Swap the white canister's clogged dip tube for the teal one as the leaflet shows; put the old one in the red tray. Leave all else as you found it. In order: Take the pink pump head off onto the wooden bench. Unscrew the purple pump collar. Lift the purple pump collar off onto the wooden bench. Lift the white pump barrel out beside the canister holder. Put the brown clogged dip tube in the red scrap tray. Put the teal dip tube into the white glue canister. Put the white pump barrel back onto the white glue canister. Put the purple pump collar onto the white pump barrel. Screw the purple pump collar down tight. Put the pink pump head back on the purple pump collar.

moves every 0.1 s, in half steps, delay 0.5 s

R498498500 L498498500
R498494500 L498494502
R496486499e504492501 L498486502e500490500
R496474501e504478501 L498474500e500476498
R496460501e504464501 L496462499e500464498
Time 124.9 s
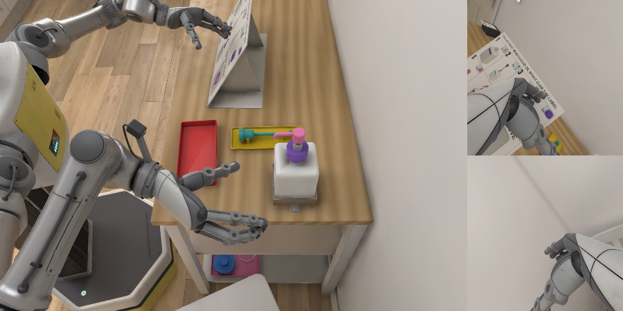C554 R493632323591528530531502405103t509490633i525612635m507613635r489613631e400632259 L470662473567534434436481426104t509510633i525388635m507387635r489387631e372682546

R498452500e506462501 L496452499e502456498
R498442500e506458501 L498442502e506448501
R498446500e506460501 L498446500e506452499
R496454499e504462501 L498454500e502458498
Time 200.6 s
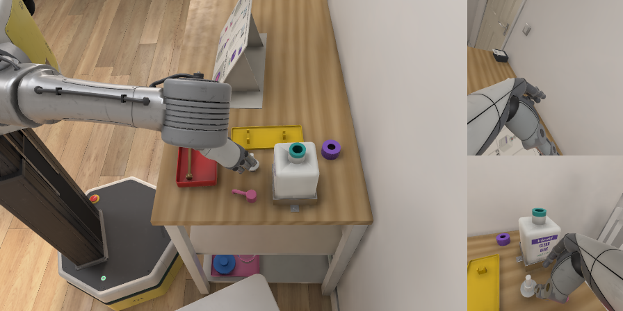C554 R490707395532587537575500434022t514524634i516578636m507547580r489543571e475602341 L472620504574534441445481419104t509510633i525388635m507387635r489387631e366640565

R508530514
R514540520t501502500i500497500
R516546522t501505500i500494500e507538532
R514544520i500494500e507532534
R510532514t501504500i500494500e504524522
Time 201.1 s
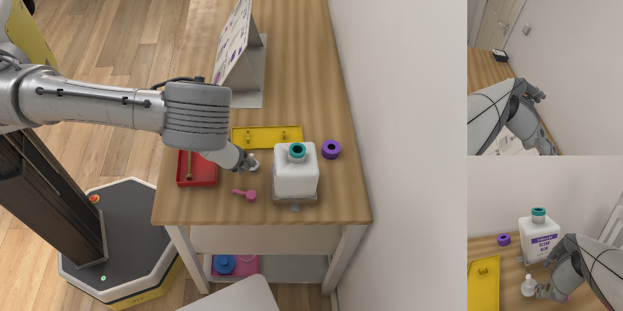C554 R490708395533587537575500434022t514524634i516578636m507547580r489543571e475603341 L472620504574534441445481419104t509510633i525388635m507387635r489387631e366640565

R506516508t501504500i500494500
R500506502t501504500i500494500
Rt501504500i501493500
Rt500501500i500493500
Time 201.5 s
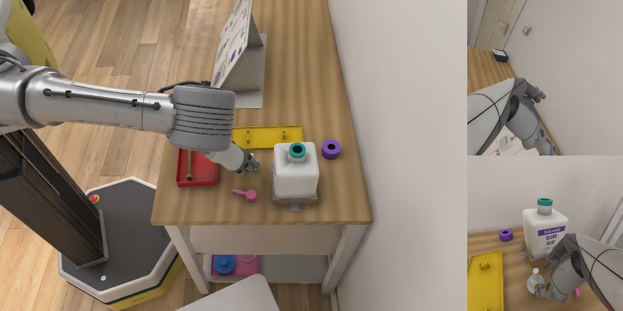C554 R493716399533587537575500434019t514526634i517575636m507547580r489543571e476609346 L472620504574534442445481419104t509510633i525388635m507387635r489387631e366640565

Rt500505499i501493498r500500499
Rt501512496i502488495m500500497r500500497
Rt502519494i503484493
R500496500t502518494m500500496r500500497
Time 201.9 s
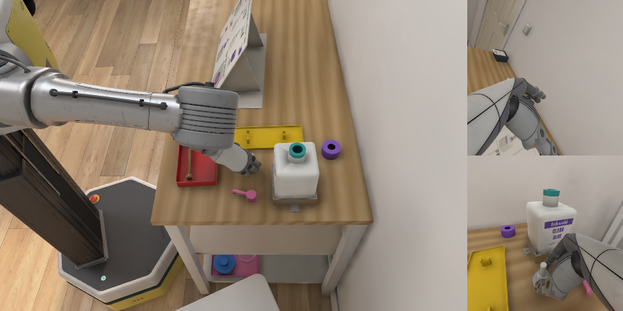C554 R494721401533587537575500434010t515531634i517568636m507547580r489543571e477613349 L472620504574534441445481419104t509510633i525388635m507387635r489387631e367640565

R500482500t502518495i503483494m500500497r500500497
R500460498t502518495m500500497r500500497
R502434496t501518495m500500497r500500497
R506414494t502518495m500500497r500501497
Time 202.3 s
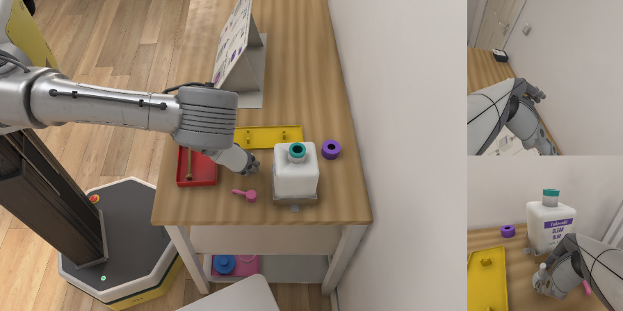C554 R494721401533587537575500434008t515531634i517564636m507547579r489543570e477613349 L472620504574534441445481419104t509510633i525388635m507387635r489387631e366640565

R514402490t502517495m500500497r500501497
R516398488t502517495m500500497r500501497e483410466
R518396488t502517495m500500497r500501498
R518394490t502517495m500500497r500501498
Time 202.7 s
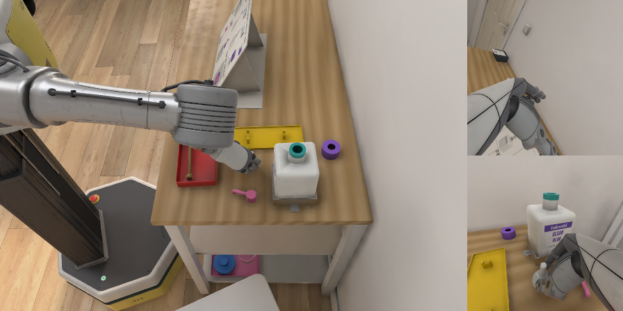C554 R495717401533587537575500434007t516532634i518564636m507547575r489543566e477610348 L472620504574534441445481419104t509510633i525388635m507387635r489387631e366640565

R516396488
R518398486t502518495m500501498r500502499
R526412483e461438459
R536432479
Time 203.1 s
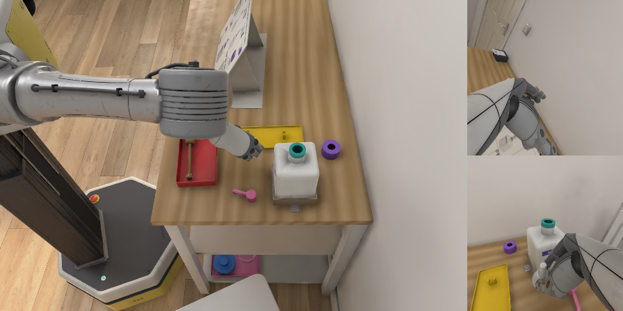C554 R497698399533587537575500434007t516532634i518564636m507548571r489544562e474594341 L472620504574534441445481419104t509510633i525388635m507387635r489387631e366640565

R551460469
R563484459
R571508454
R571520454
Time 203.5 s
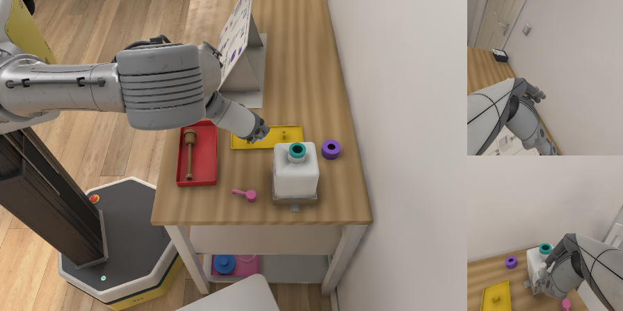C554 R501676397533587537575500434007t516532634i518564636m507548568r489546560e467577332 L472620504574534441445481419104t509510633i525388635m507387635r489387631e366640565

R553518465
R534512477
R514504490
R502500496
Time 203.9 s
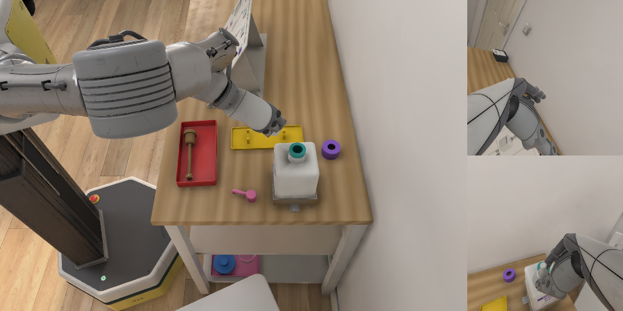C554 R511667391533587537575500434008t516533634i518565636m507549567r489547560e461571323 L472620504574534441445481419104t509510633i525388635m507387635r489387631e367640565

hold
hold
hold
hold
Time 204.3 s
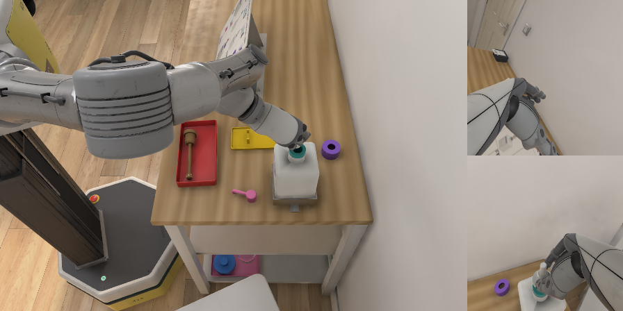C554 R523671384533587538575500434008t516533634i518565636m507549567r489547560e460574320 L472620504574534442445481419104t509510633i525388635m507387635r489387631e367640565

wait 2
R496498502
Re504496508
R498498500
hold
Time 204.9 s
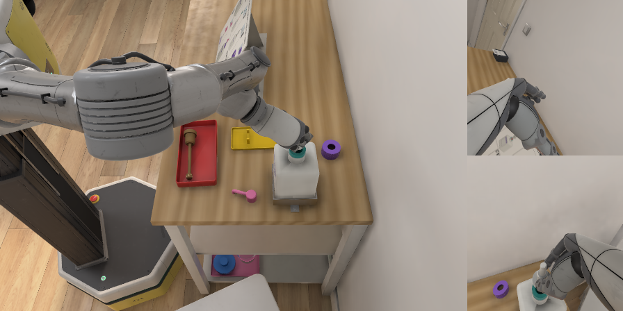C554 R524671383533587537575500434008t516533634i518565636m507549567r489547560e460575320 L472620504574534441445481419104t509510633i525388635m507387635r489387631e367640565

R498504500
R496512500
R496516500
R498516500t504518495i501483494
R498516500t505518495
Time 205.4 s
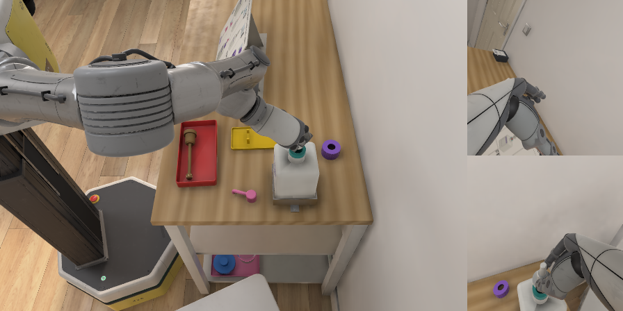C554 R524671384533587537575500434008t516533634i518565636m507549567r489547560e460574320 L472620504574534441445481419104t509510633i525388635m507387635r489387631e366640565

R498518500t505518495
R496522500t505517495
R498520500t505517495
R498518498t505517495
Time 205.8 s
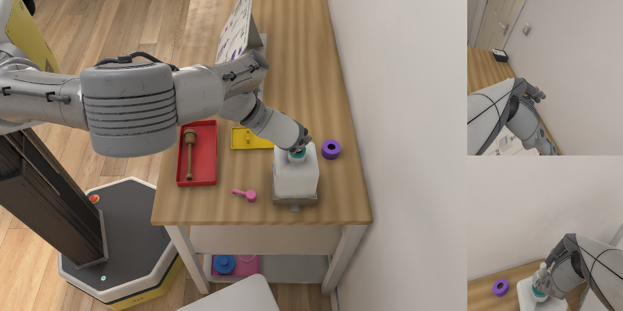C554 R523674384533587537575500434008t516533634i518565636m507549567r489547560e461575321 L472620504574534442445481419104t509510633i525388635m507387635r489387631e366640565

R498512498t505517495
Rt505517495
Rt505517495
R498502500
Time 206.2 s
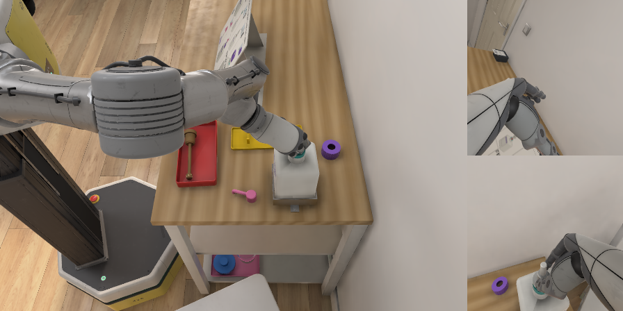C554 R523678384533587537575500434007t516533634i517565636m507549567r489547560e463578322 L472620504574534442445481419104t509510633i525388635m507387635r489387631e366640565

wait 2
R498500500t502509498i501491498
Rt500499500i500499500
Ri500501500
hold
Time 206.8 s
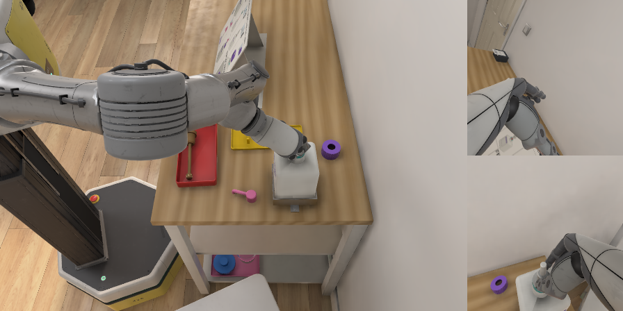C554 R523680384533587537575500434007t516533634i517565636m507549567r489547560e464580323 L472620504574534441445481419104t509510633i525388635m507387635r489387631e366640565

Rt500499500
R498496498i500501500
R494490496t499495500i499505500m500500501
R490480492t499492500i500510499m500500502r500498505
R486466484t499490500i500511499m500499508e484478484
R482452478t499494500m500499505r500499506e475470477
R477444476t500498500m500499508r500499506e469470469
